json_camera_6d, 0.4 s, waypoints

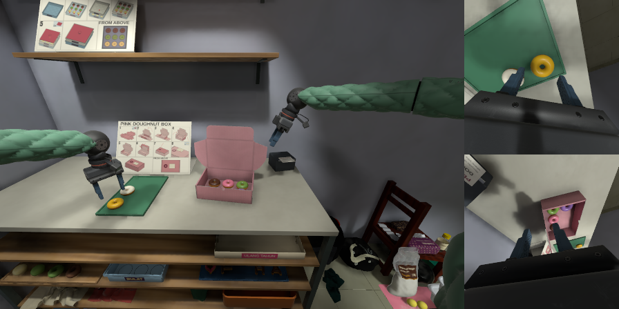R 185 -59 792, -41 82 41, -13 39 -91, 44. L -484 148 695, 0 91 42, -62 33 -71, 66. Base. Camera 508, 0 -91 -42
{"right": {"position": [0.185, -0.059, 0.792], "rotation": [0.903, 0.427, 0.050, -0.134, 0.389, -0.912], "gripper": 0.044}, "left": {"position": [-0.484, 0.148, 0.695], "rotation": [0.784, 0.265, -0.561, -0.620, 0.330, -0.712], "gripper": 0.066}, "base": [0.000, 0.000, 0.000]}

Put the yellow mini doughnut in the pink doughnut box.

{"right": {"position": [0.185, -0.059, 0.792], "rotation": [0.903, 0.427, 0.050, -0.133, 0.388, -0.912], "gripper": 0.044}, "left": {"position": [-0.484, 0.159, 0.700], "rotation": [0.784, 0.264, -0.561, -0.620, 0.328, -0.712], "gripper": 0.066}, "base": [0.000, 0.000, 0.001]}
